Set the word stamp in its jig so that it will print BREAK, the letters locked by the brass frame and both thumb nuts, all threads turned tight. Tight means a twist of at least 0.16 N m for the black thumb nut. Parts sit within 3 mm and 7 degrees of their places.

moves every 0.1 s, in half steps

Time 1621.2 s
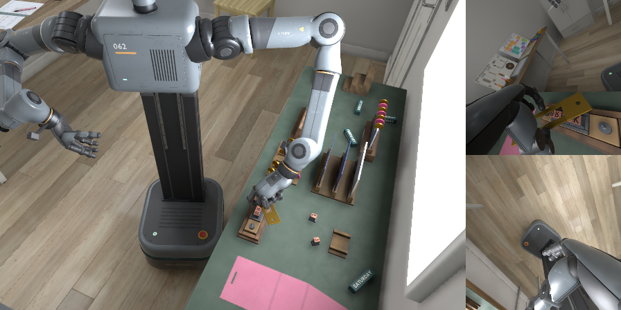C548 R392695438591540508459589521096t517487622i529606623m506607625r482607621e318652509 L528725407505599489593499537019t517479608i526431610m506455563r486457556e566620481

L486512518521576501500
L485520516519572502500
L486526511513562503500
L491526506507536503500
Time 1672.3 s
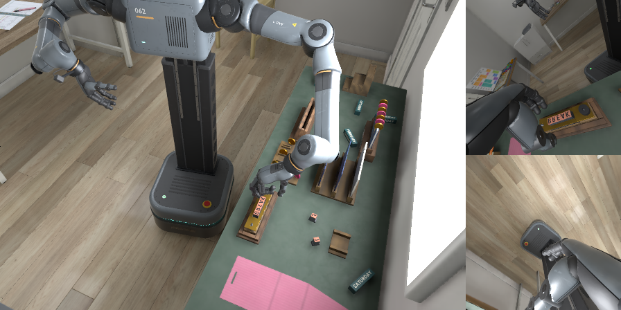C548 R391694495591540492464589527096t517487622i529606623m506607625r482607621e330652577 L531715409505599489600494494050t517486624i527420625m506420625r487460566e562628484

B556500500
B561500500
B564500499
B567500499
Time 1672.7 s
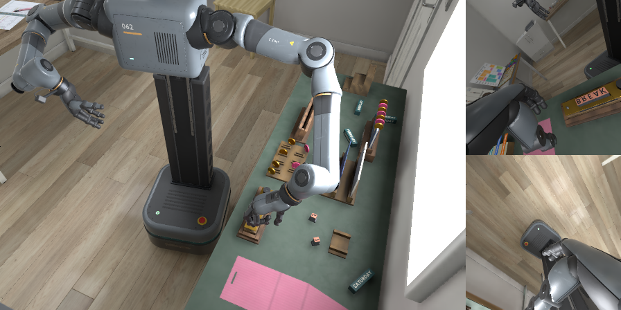C548 R386695469591540492464589527096t517487622i529606623m506607625r482607621e325652551 L526715382505599489600494493050t517486624i527420625m506420625r487460566e557628458

B569500499
B570500500
B569500500
B569500500
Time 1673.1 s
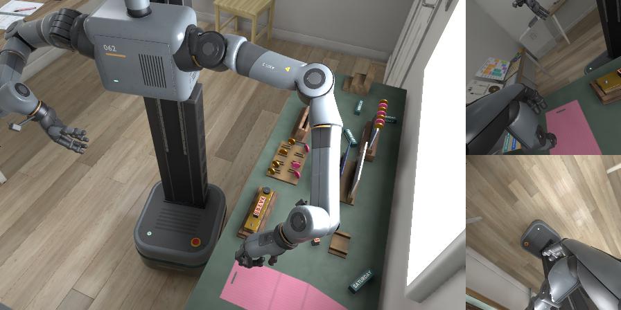C548 R380695438591540492464589527096t517487622i529606623m506607625r482607621e320652520 L521715351505599489600494493050t517486624i527420625m506420625r487460566e551628427

B567500500
B565500500
B562500499
B558500499
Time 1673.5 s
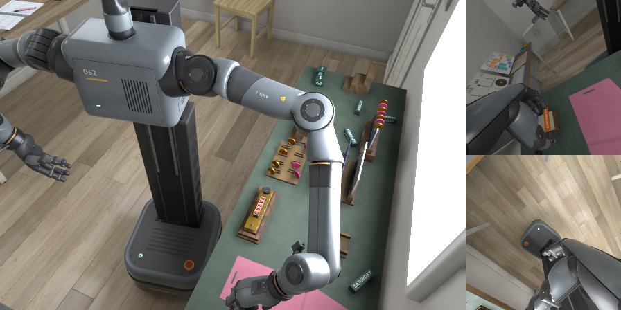C548 R374695410591540492464589528096t517487622i529606623m506607625r482607621e314652492 L515715323505599489600494493050t517486624i527420625m506420625r487460566e546628399

B553500500
B547500500
B541500500
B535500500
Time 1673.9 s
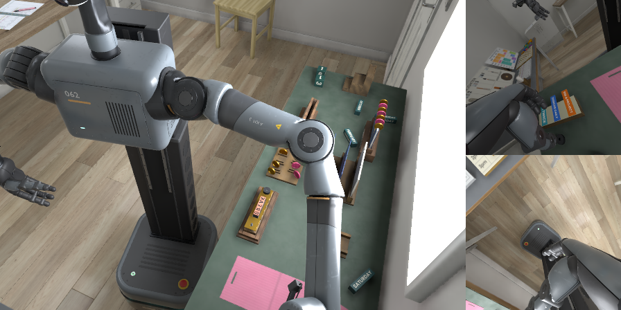C548 R370695388591540492464589528096t517487622i529606623m506607625r482607621e310652471 L511716301505599489600494493050t517486624i527420625m506420625r487460566e542628377

B528500500
B521500500
B513500500
hold
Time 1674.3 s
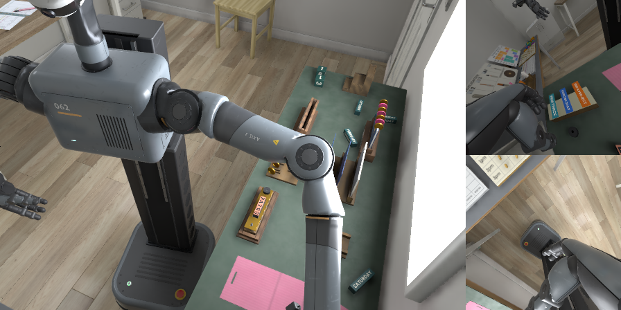C548 R369695378591540492464589528096t517487622i529606623m506607625r482607621e308652461 L509716292505599489600494493050t517486624i527420625m506420625r487460566e540628368

hold
hold
hold
hold
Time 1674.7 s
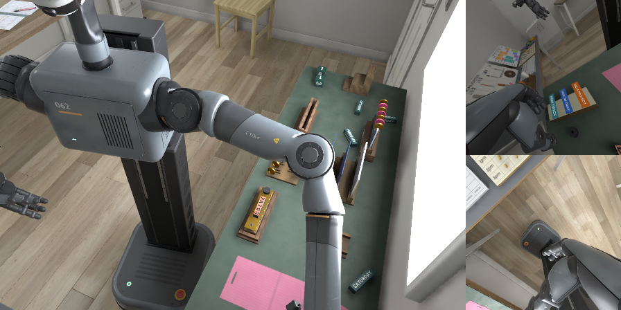C548 R369695380591540492464589527096t517487622i529606623m506607625r482607621e308652461 L509715293505599489600494493050t517486624i527420625m506420625r487460566e540628368

hold
hold
hold
L500504502500486502500
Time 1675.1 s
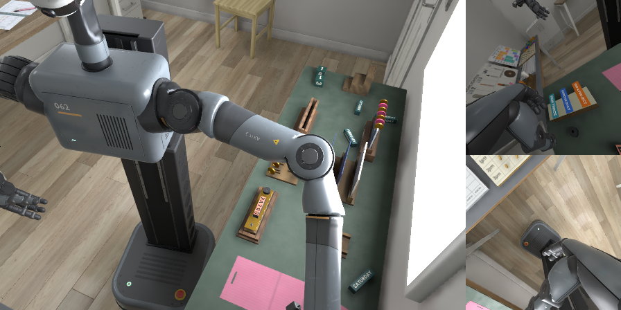C548 R369695379591540492464589527096t517487622i529606623m506607625r482607621e308652461 L509715292505599489600494493050t517486624i527420625m506420625r487460566e540628368

L502512502501468504500
L504524501502448508500
L505532503500428510500
L505536505502418510500
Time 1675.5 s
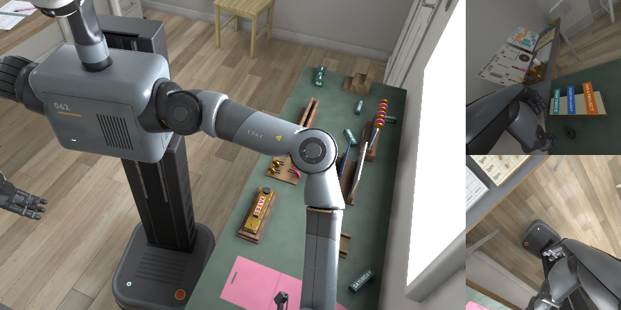C548 R369695379591540492464589528096t517487622i529606623m506607625r482607621e308652461 L510720292504600492595499531050t517486624i527420625m506420625r487460566e543627373

L507538505504416507500
L507544503506416507500
L504550501510420508500
L502552500510436506500
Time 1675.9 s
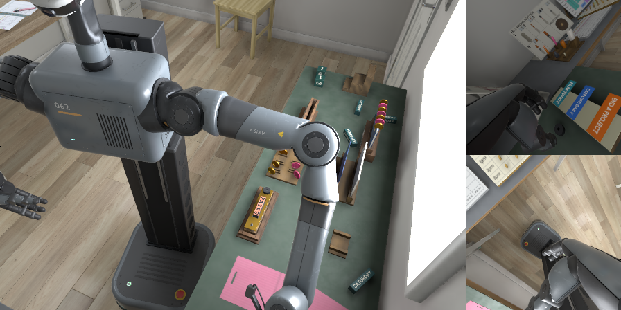C548 R369695379591540492464589527096t517487622i529606623m506607625r482607621e308652461 L511730294502600499558500581050t517486624i527420625m506420625r487460566e544627377

L502550500505454503500
L502540502502476500500
L500528502500492500500
L500514500
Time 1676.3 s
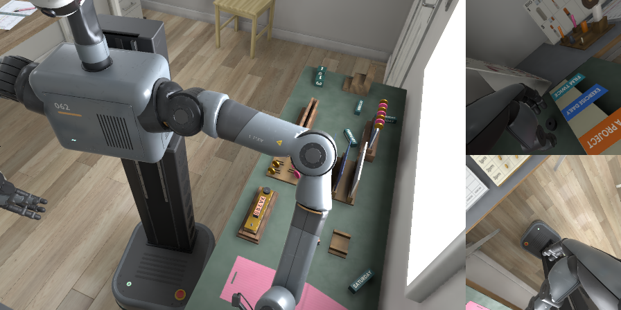C548 R369695379591540492464589527096t517487622i529606623m506607625r482607621e308652461 L512739294500600501539499592050t517486624i527420625m506420625r487460566e544631375

hold
hold
L498508498t500496500i500503500m500503500
L499518496t500494500i500505500m500506500
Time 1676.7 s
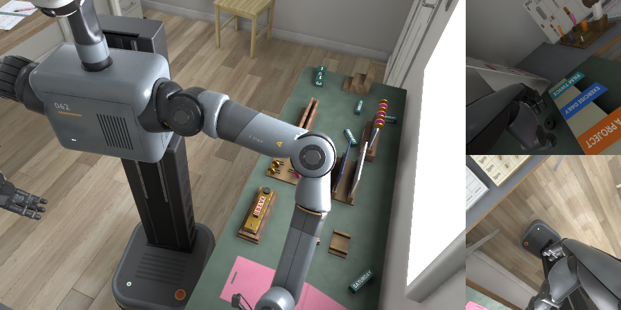C548 R369695379591540492464589527096t517487622i529606623m506607625r482607621e308652461 L511740294500600501539499592048t517486624i527420625m506421625r487460566e543633375

L499522496t500494500
L500520498t500495500i500505500m500506500
L500514500t500496500i500505500m500506500
L500506500500500498500t500496500i500505500m500506500
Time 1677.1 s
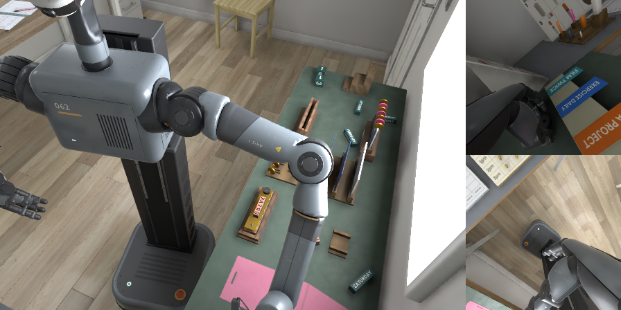C548 R369695379591540492464589527096t517487622i529606623m506607625r482607621e308652461 L511744293500600501539499592035t517479624i526427625m506429625r487460566e543637375

Lt500496500i500505500m500506500
Lt500495500i500505500m500506500
Lt500495500i500505500m500506500
Lt500495500i500505500m500506500
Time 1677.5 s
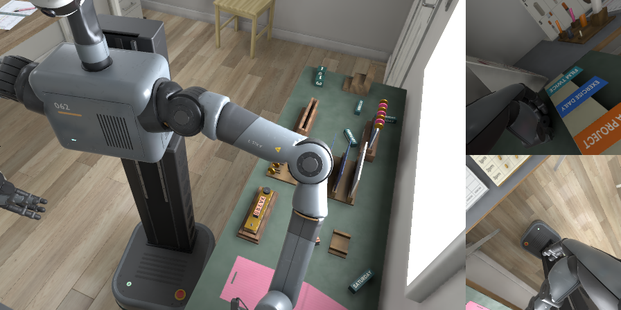C548 R369695379591540492464589527096t517487622i529606623m506607625r482607621e308652461 L511744293501600501539499592024t517475624i525433625m506436625r487460566e543637375

Lt500495500i500505500m500506500
Lt500500499i500505500m500501499
Li500505500
Lt500497499i500501500m500503499
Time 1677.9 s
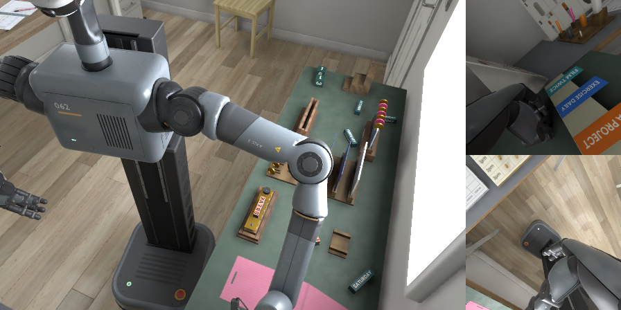C548 R369695379591540492464589527096t517487622i529606623m506607625r482607621e308652461 L511744293501600501539499592021t517475624i525438625m506438625r487460566e543637375

L500498500t501490498i500501499m500506498
L500488502t501485497i500503498m500507498r500500497
L500474500i500505498
L500452500m500507497r500500497
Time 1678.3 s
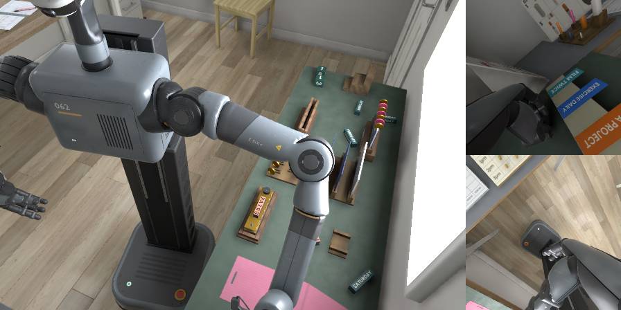C548 R369695379591540492464589527096t517487622i529606623m506607625r482607621e308652461 L511742293501600501539499592018t517473623i525438624m506438625r487460564e543634375

L495432503500498500500m500508497r500500497
L478420519491488498500t501486497i500506499r500500497
L458416538483478498500t501485496m500509496r500500497
L446432549484474500500t501484496r500500497
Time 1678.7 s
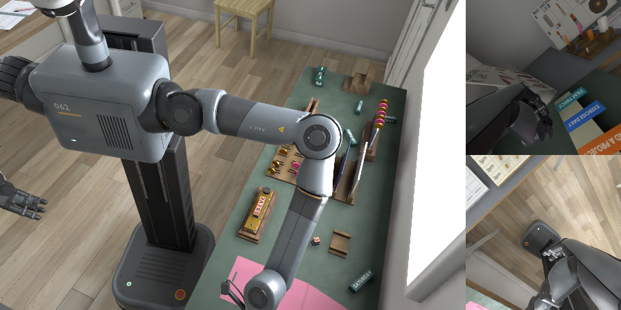C548 R369695379591540492464589528096t517487622i529606623m506607625r482607621e308652461 L506725297503600494531505595018t517472624i525438625m506438625r487460561e545620380

L443452548490474502500t501483496i499507498m500510496
L455474537497480503500r500499498
L472488521498486502500
L488496509
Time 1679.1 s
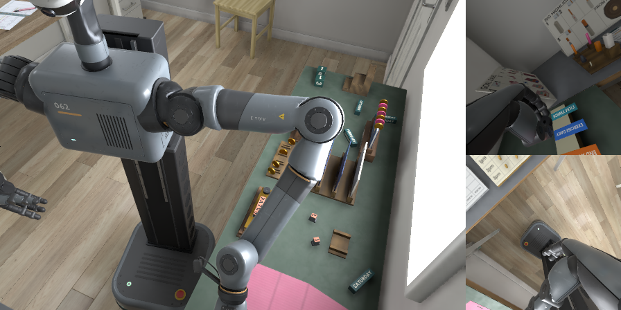C548 R369695379591540492464589527096t517487622i529606623m506607625r482607621e308652461 L497718305503599489515510598017t517472624i525438625m506438625r487459558e545615383

Lr500499499
hold
hold
Lr500499499 B499500501
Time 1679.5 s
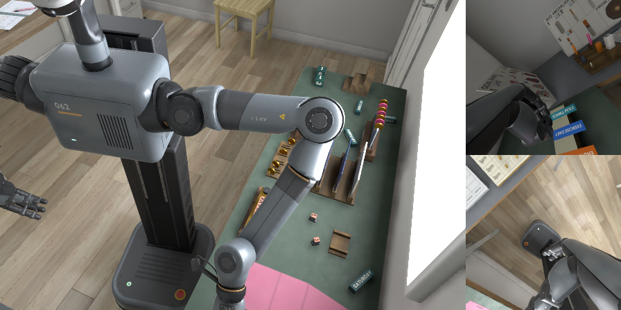C548 R369695379591540492464589527096t517487622i529606623m506607625r482607621e308652461 L496717305502599489515510598017t517472624i525438625m506438625r487458557e545615383

B493500507
B480500518
L503498505 B467499533
R505496511 B455498545
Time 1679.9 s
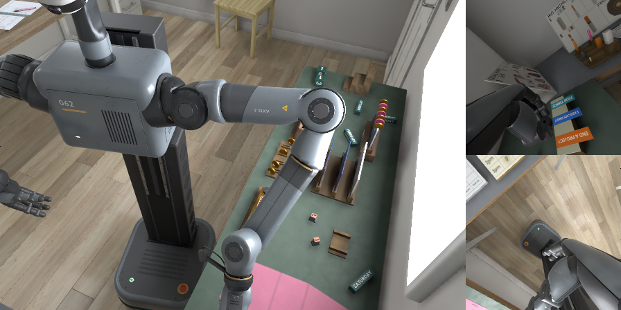C548 R372695383592540497463589526096t517487622i529606623m506607625r482607621e308652463 L503718315503599490510510599017t517472624i525438625m506438625r486457556e549615397

B447497552
L501498506 B442497553
B441497553
B443497551
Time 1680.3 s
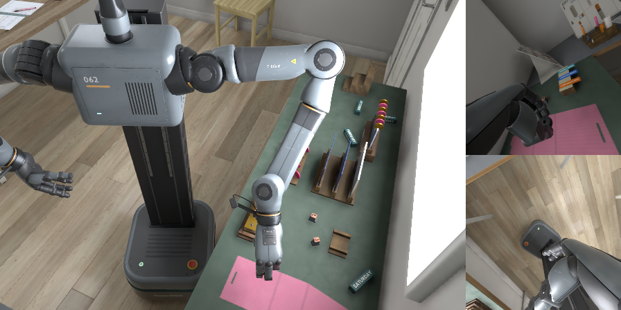C548 R385695401591540512459589519096t517487622i529606623m506607625r482607621e308652468 L525718356504599490494510599017t517472624i525438625m506438625r486457556e556615443

B449498547
B458498538
B470499527
B483499515
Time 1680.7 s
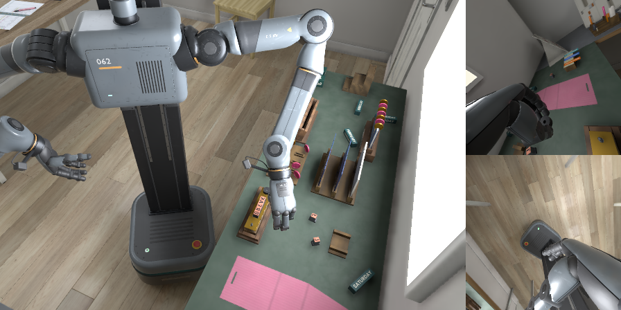C548 R391694416589540523457589513096t517487622i529606623m506607625r482607621e306652472 L536717389506599490481511598017t517472624i525438625m506438625r486457556e556615478

L498502490
hold
R499502494 L499502494
hold
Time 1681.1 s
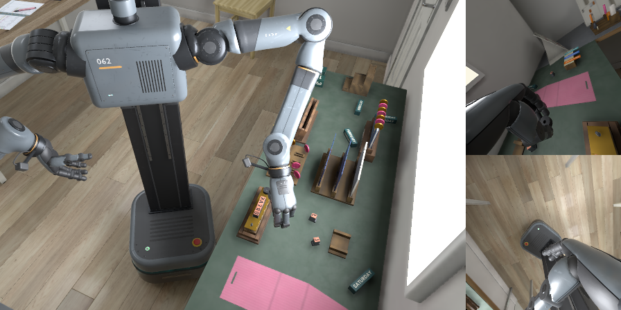C548 R391695415589540523457589514096t517487622i529606623m506607625r482607621e306652473 L536718389506599491481510598017t517472624i525438625m506438625r486457556e555615480

hold
hold
hold
hold
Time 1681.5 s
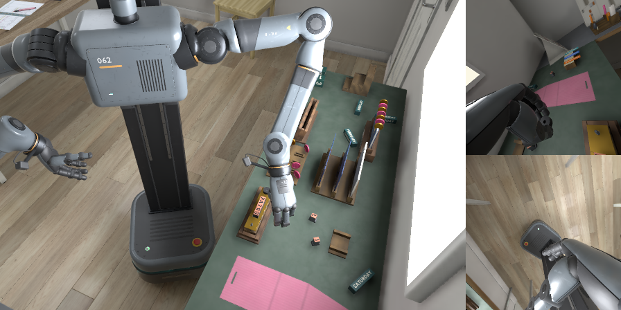C548 R391695416589540523457589513096t517487622i529606623m506607625r482607621e306652473 L536718390506599491481510598017t517472624i525438625m506438625r486457556e555615480

hold
hold
L493500504502516500500
L483500506503534497500
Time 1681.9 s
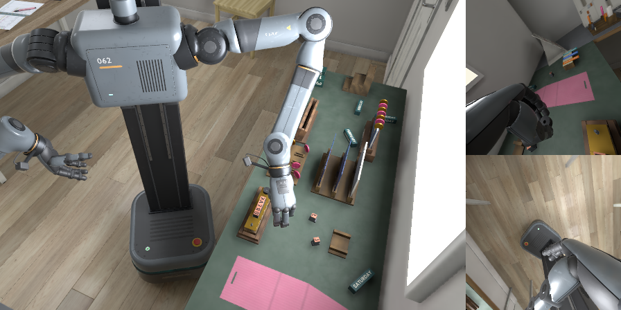C548 R391695416589540523457589513096t517487622i529606623m506607625r482607621e306652473 L535718390506599491485510598017t517472624i525438625m506438625r486457556e555614480

L473502508505558497500
L465504510505576497500
L470506513507568496500
L478508513508554498500
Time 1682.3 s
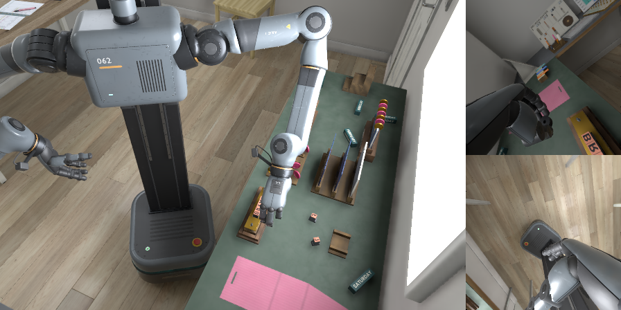C548 R391695416589540523457589513096t517487622i529606623m506607625r482607621e306652473 L529719393505600493533505594017t517472624i525438625m506438625r486457556e555615481

L477504507504550501500e503532505
L473508508506556501500
L467514510508572500500
L463520509509578502500
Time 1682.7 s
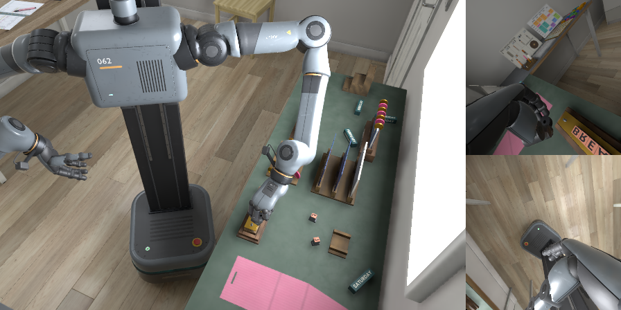C548 R391695416589540523457589513096t517487622i529606623m506607625r482607621e306652473 L522721395502600497572500570017t517472624i525438625m506438625r486457556e556623479

L469534509509568502500
L479538507507546503500
L489532505504522501500
L497522503
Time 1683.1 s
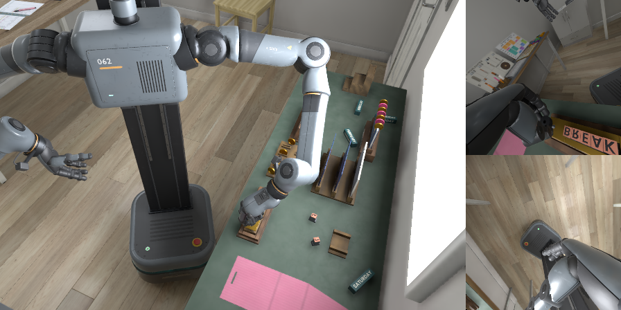C548 R391695416589540523456589514096t517487622i529606623m506607625r482607621e306652473 L518728397500600502592499539017t517472624i525438625m506438625r486457556e556634473

L498510500
Lt502484495i499508497
hold
hold
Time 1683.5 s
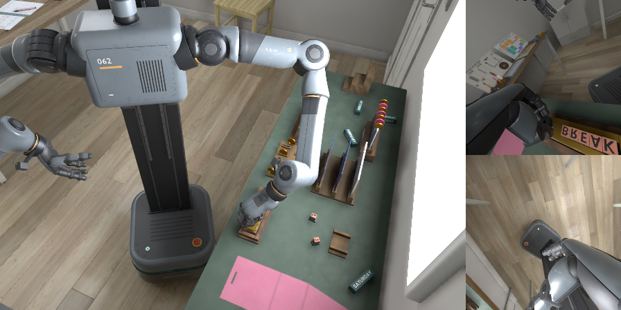C548 R391695416589540523457589513096t517487622i529606623m506607625r482607621e306652473 L518730397501600502592499539017t517472624i525439624m506438625r486457556e556635473

L502504498
L502508498498500500500
L502508500
L502506500
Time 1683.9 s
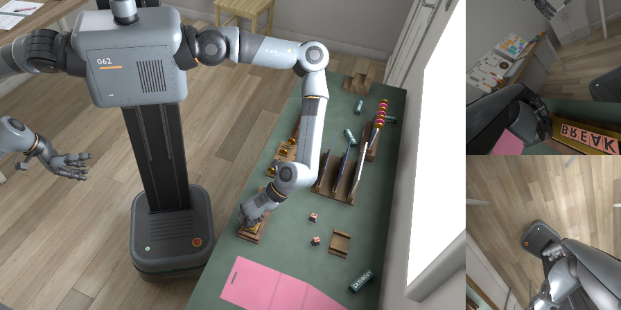C548 R391695416589540523457589513096t517487622i529606623m506607625r482607621e306652473 L518731396500600501592499539017t517472624i525439624m506439625r486457556e556636473

L500506500
L500506500
L500504500
L500504500
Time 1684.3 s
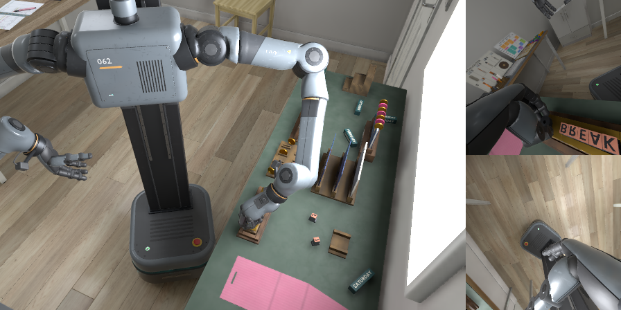C548 R391695416589540523457589513096t517487622i529606623m506607625r482607621e306652473 L518732396500600501592499539017t517472624i525439624m506439625r486457556e556637472

hold
hold
hold
L500504500t502482495
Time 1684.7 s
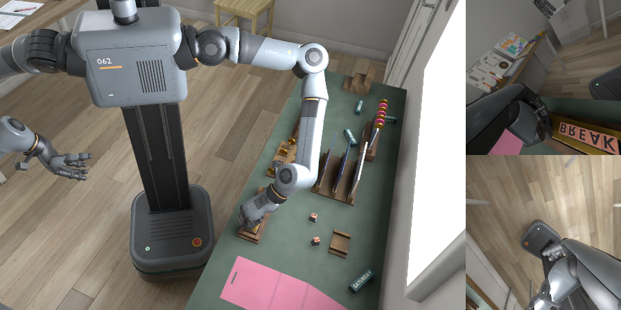C548 R391695416589540523457589513096t517487622i529606623m506607625r482607621e306652473 L518733396501600501592499539017t517472624i525439624m506439625r486457556e556638472

L500508500500504500500
L500508500500522500500
L500504500500546500500
L500500500500576500500
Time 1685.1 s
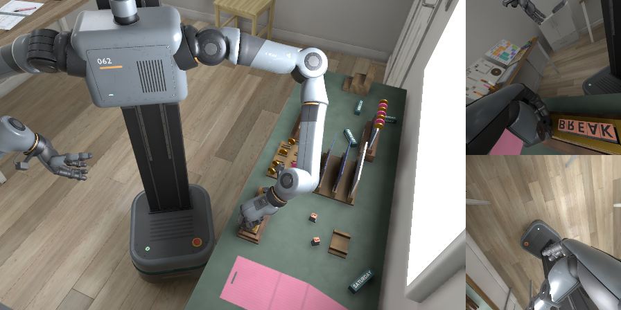C548 R391695416589540523457589513096t517487622i529606623m506607625r482607621e306652473 L518734396500600501598499522017t517472624i525439624m506439625r486457556e555641469

L498500500500600498500
L498500500502608498500
L500500500502610498500
L500500500502610500500
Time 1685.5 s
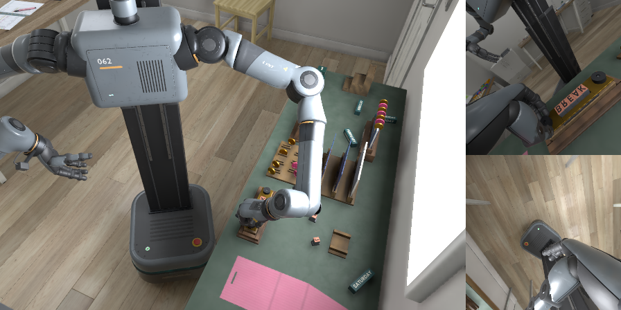C548 R391695416589540523456589513096t517487622i529606623m506607625r482607621e306652473 L519734396501600500584499446017t518473624i525439624m506439625r486457556e551647453

L500500500500610500500
L498500500500610498500
L498500500500610498500
L498500500500610498500
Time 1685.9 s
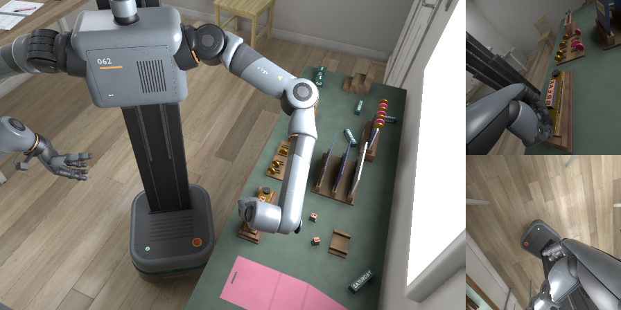C548 R391695416589540523456589513096t517487622i529606623m506607625r482607621e306652473 L519734396501600500516500401017t518473624i525439624m506439625r486457556e546646440

L498500500500610498500
L498500500500610498500
L500500500500610498500
L500500502500610500500
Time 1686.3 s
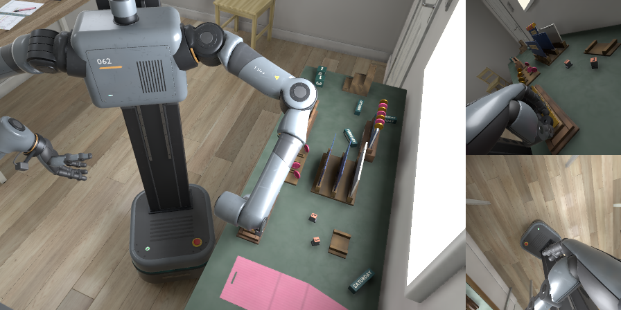C548 R391695416589540523457589513096t517487622i529606623m506607625r482607621e306652473 L519734396501600500438501422016t519472624i525437624m506441625r486457556e544642435

L502502500500610500500
L502502500498610500500t498483495i499511497m500507497
L502500500498608500500
L500500500500608500500
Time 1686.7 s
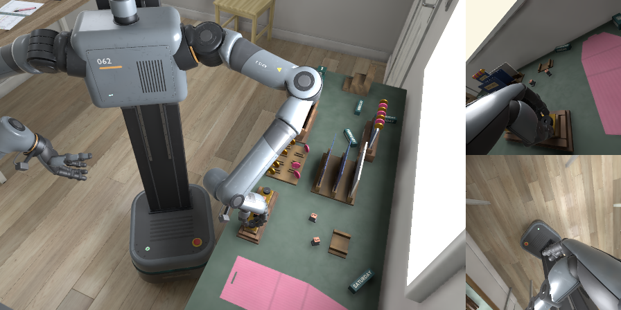C548 R391695416589540523457589513096t517487622i529606623m506607625r482607621e306652473 L520734396500600500400500494017t517472624i525438625m506440625r486457556e547634438

L498500500500604500500e523454538
L498500500498584500500
L498500500498560500500
L500500500500532500500
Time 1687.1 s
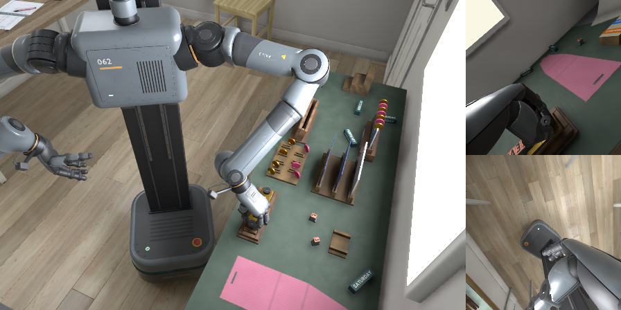C548 R391695416589540523457589513096t517487622i529606623m506607625r482607621e306653473 L519734396500600500417500556017t517472624i525438625m506439625r486457556e552626446

L500500500500510500500
hold
hold
Lt501487497i500507498m500507497
Lt500496499i500502499m500502499
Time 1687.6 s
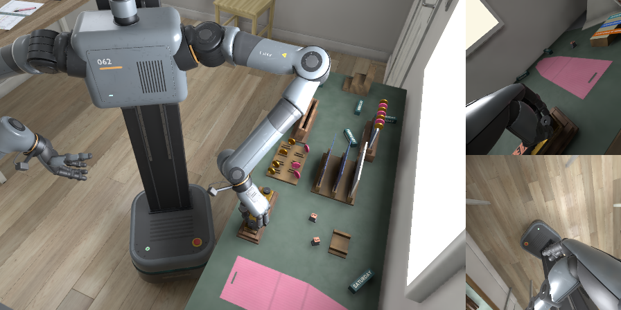C548 R391695416589540523457589513096t517487622i529606623m506607625r482607621e306653473 L519734396500600500420500560018t517473624i525437625m506439626r486457556e552625447

Lt500501500i500499500m500499500
Lt500501500i500499500m500499500
Lt500502500i500498500m500498500
Lt500502500i500498500m500498500
Lt500505500i501494500m500493500r500501502
Lt500506500i501492500m500489499r500501505
Lt500504500m500492499r500502506
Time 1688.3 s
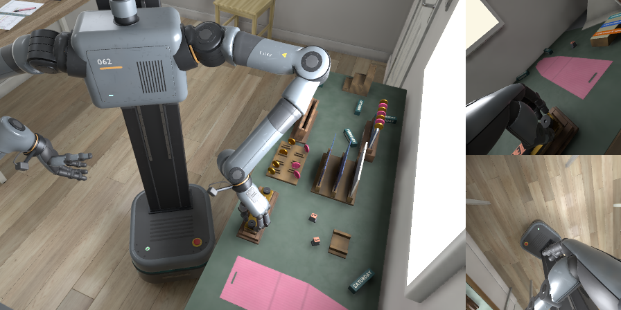C548 R391695416589540523457589513096t517487622i529606623m506607625r482607621e306653473 L519734396500600500420500560031t517478624i526430625m506431625r487458558e552625447

Lt500501500i500497500r500502506
Lr500501505
Lr500500504
L500498500500496500500
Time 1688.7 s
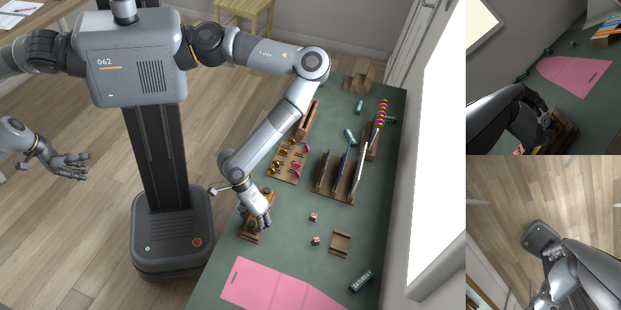C548 R391695416589540523457589513096t517487622i529606623m506607625r482607621e306653473 L519734396500600500420500560035t517479624i526427625m506427625r487460565e552625447

L500492500500478500500
L500484500500452500500
L500480500500424500500
L500482500502402500500
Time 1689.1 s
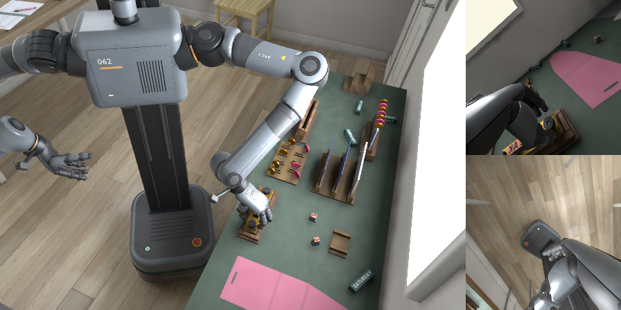C548 R391695416589540523457589513096t517487622i529606623m506607625r482607621e306653473 L519731396500600499404501528035t517479624i526427625m506427625r487460566e550628443

L500490500502392502500e476532458
L500498500500390502500
L500500500500392500500
L500500502502392500500
